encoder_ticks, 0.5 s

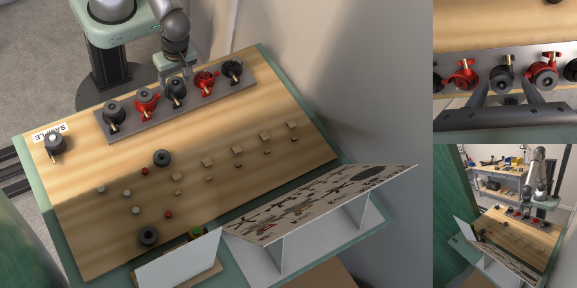R joints 15 16 21 118 -8 48 10, 463 20 892, 0 0 -100, 0 -100 0, 64. Torso joints 422. Camera 1214 -358 1988, -41 30 -86, 49 87 7
2222,2226,2283,3387,1961,2594,2162,64,422

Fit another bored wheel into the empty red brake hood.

2277,2349,2274,3192,1924,2674,2099,64,422
